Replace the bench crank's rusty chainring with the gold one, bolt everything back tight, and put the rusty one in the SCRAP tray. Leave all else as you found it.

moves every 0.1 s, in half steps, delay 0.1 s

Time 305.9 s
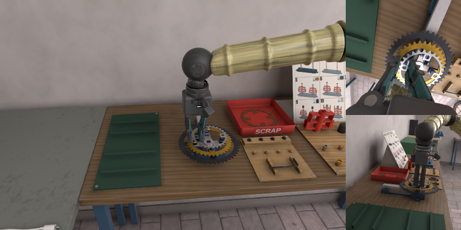C533 R514617400499600501600501509022e631541377

R500504500
R500508502500502500500
R500508502
R500506500
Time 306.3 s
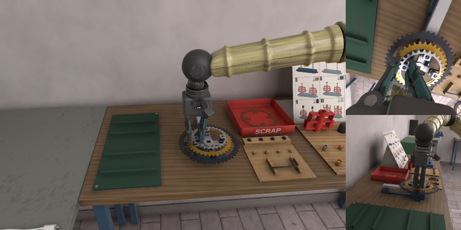C533 R514618401499600501600501508022e631542377

R500506498
R500506500
hold
R500500500
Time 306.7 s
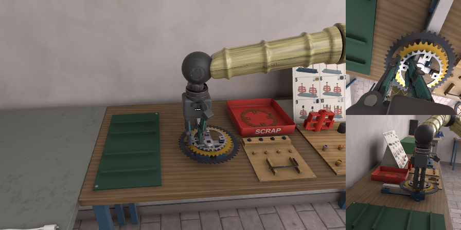C533 R514620400499600501600501508022e631542378

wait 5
R500500500500500500510
R500498500
hold
hold
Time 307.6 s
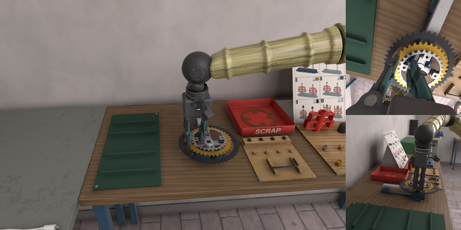C533 R514619401499600501600501508033e631542378

R500496500
R502478500
R511462502500500500497
R537470512
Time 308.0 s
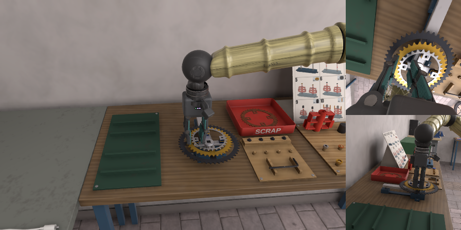C533 R514618401499600501600501508032e631542377

R569486526500500498494
R595496535
R606498539500500500496
R613500539
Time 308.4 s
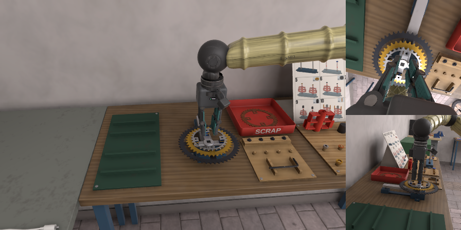C533 R528613406500600501600500508024e644542375

R613500541500500500496
R609502540
R600506536
R569524524
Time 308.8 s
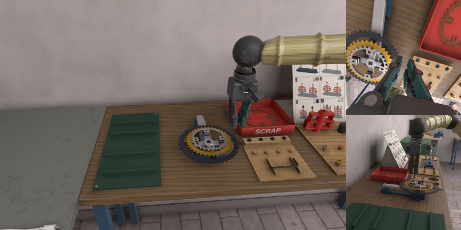C533 R553613415499600501600501508016e665548370

R537544512500498498500
R513556505
R502554502
R500532498
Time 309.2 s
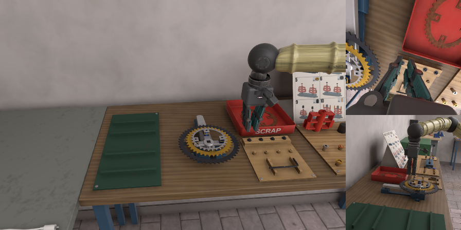C533 R563622418499600501600501509016e673554369

hold
hold
hold
hold
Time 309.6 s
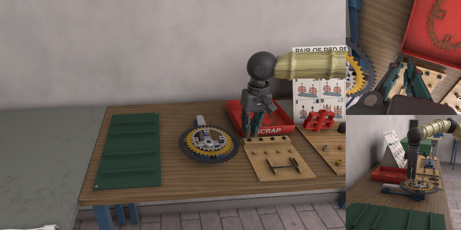C533 R563626418499600501600500509016e673555370

hold
R498510500
R498520500
R500524502
R500520502
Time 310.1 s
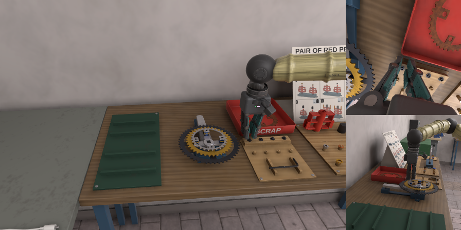C533 R563629419499600501600500509016e673556370

R500512500
hold
hold
R500500498500500500484
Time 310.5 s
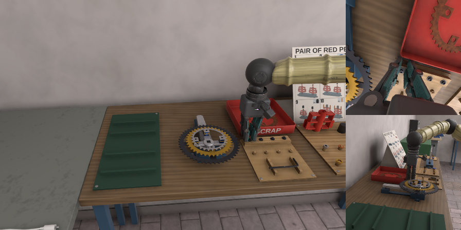C533 R563631419500600501600500509016e673557371

hold
hold
R498500500
hold
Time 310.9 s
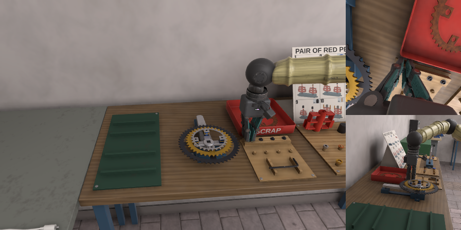C533 R563631419499600501600500509008e673557371

hold
R500500500
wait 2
R500480500
R500458500
R500438498
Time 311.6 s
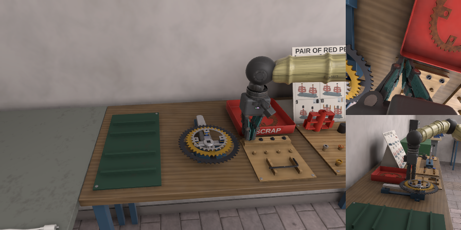C533 R563628419499600501600501509008e673557371

R497428497
R488432492500496500500
R472446483500490500500
R441472463500478498500
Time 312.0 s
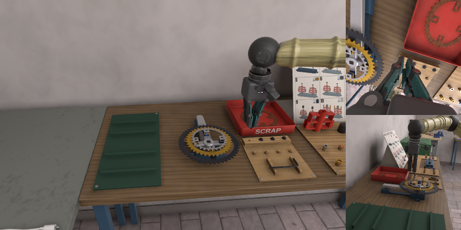C533 R562614417499600501599501511008e672551368

R412490443500468500500
R396498434500462500500
R396498432500460500500
R398502434500460500500
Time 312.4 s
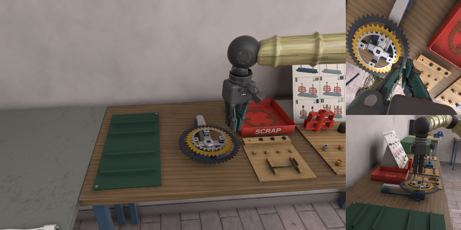C533 R543612405500600501594500535008e660547371

R405504438500462502500
R432508457500474502500
R464514477498486500500
R488512490
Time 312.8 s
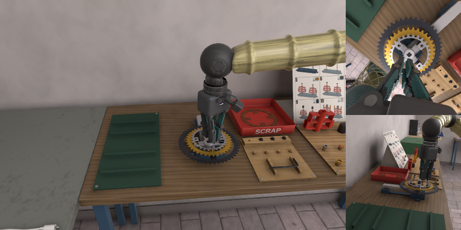C533 R525613394500600502583499556008e645544376

hold
R500498498500500502500
R500498500
hold
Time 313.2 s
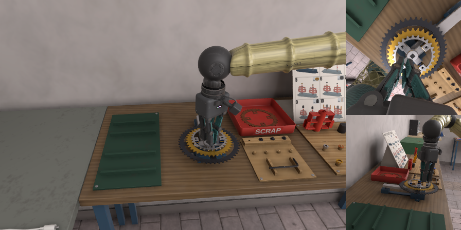C533 R524614393499600501582500557008e643545377

R498504500
R498506498
R500508498
R500508500
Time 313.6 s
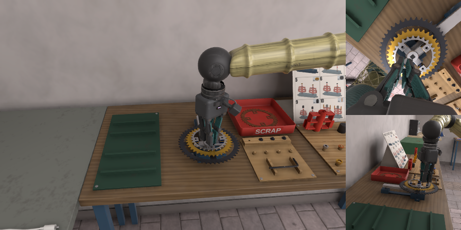C533 R524615393499600501582500557008e643545377

R500508500
R500508500
R500506500
hold
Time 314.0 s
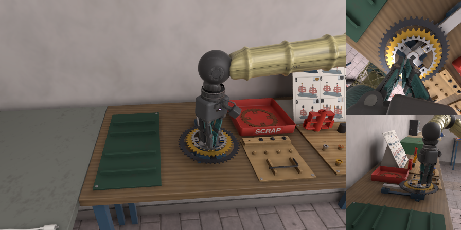C533 R524617394499600501582500557008e643546377

hold
R505500503500544500500
R509502504500590500500
R513502503500608500500e500454469
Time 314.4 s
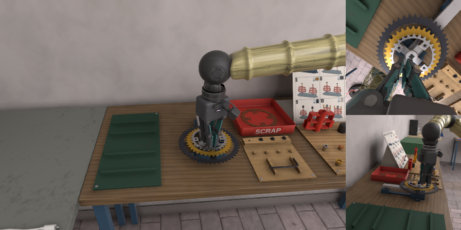C533 R525617394499600501593501537008e643545377

R513502501500608500500
R512502498500608500500
R511502496500608500500
R511502494500608500500
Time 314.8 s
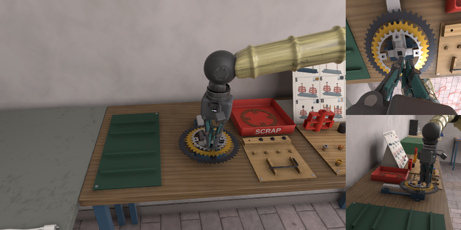C533 R528617394498600501591502458008e644536370

R508502490500608500500e485444460
R506502489500608500500e479442458
R504502489500608500500e474442454
R501502487498610500500e469444451
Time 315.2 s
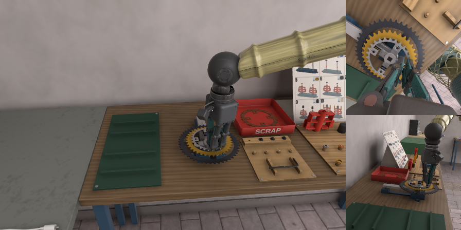C533 R530617392498600502531502405008e641524362

R498502488498608500500e463444451
R496502489500608500500e454442448
R494502489500608500500e447442444
R490502490500608500500e440444439
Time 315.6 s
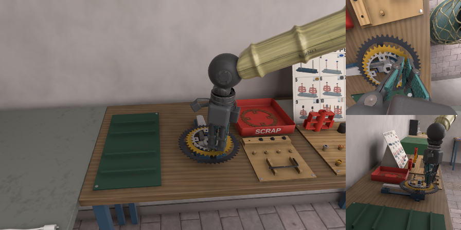C533 R530617389498600502452501412008e634512351

R488502492500610500500e433446436
R487500495498608500500e427450436
R487500497498608500500e421454435
R486500501500608500500e416460434
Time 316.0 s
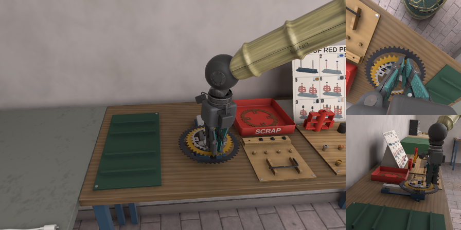C533 R527617387498600501403499475008e620500337

R486500503500608500500e414466434
R487500505500606500500e420476441
R487500507500604500500e446488467
R490500510502602500500e474498491
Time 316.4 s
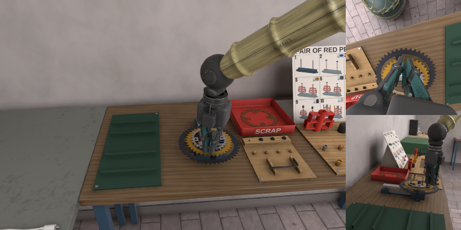C533 R524617387498600501415498553008e603493324

R492500510500600500500e489504504
R493500508500568500500e495504505
R497500505500526500500
hold
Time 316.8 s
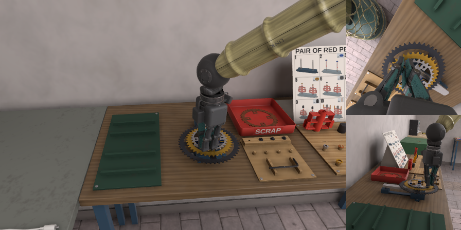C533 R523617389499600501459499591008e599493323

R500500500
R500500500500498500510
R500500500500494500507e510502508
R500500498500488500500e524506517
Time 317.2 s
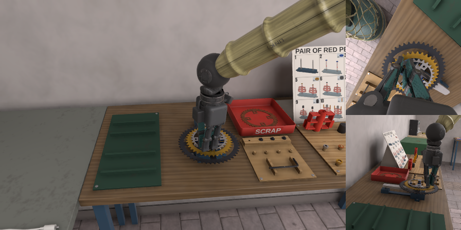C533 R523617389499600501459499591018e600493324

R503500493500466500500e551516538
R505500493502440500500
R507498494502424500500
R509498492500410500500
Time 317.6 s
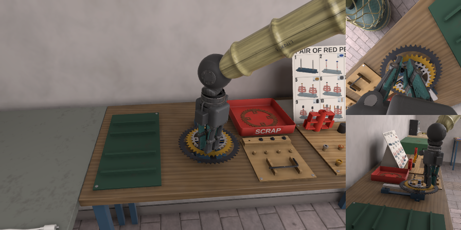C533 R523617388499600502432498573015e609496330

R511500494500396498500
R516502497500388498500
R514502499500386500500e571552563
R513500501500388500500e563554558
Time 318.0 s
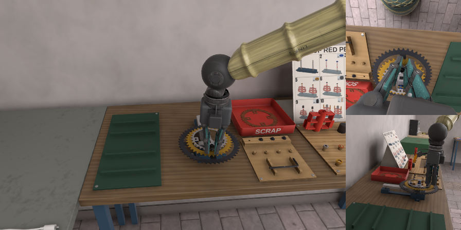C533 R526617387499600501400499503015e624505343

R513500503500386500500e559558557
R512502508500386500500
R510502510500386500500
R506500511500388498500
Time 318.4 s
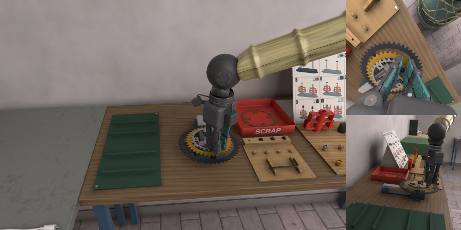C533 R529617388498600501432500426015e638517356

R503500514502392498500
R499500513502392500500
R499500513500390500500
R497500513500392500500
